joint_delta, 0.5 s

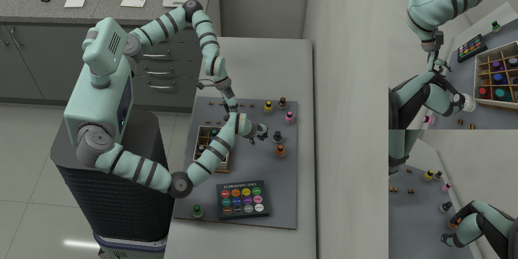R joints 70 24 -43 80 72 -87 47, 597 6 109, -1 0 -100, 82 57 -1, 16, tips 12 19 105, 12 60 106, 5 36 62. L joints 90 67 -80 119 86 -55 50, 483 104 145, 1 0 -100, -71 71 0, 8, tips 13 -25 104, 14 -54 105, 6 -37 53. Torso joints 229. Base. Camera 623 -1014 1482, -16 60 -78, 99 15 -9

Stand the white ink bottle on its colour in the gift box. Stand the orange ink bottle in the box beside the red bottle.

R613394517158466640335499t500500500i500500500m500500500 L551359486568415382776492t502482494i502518494m500500500 T501 B500500500
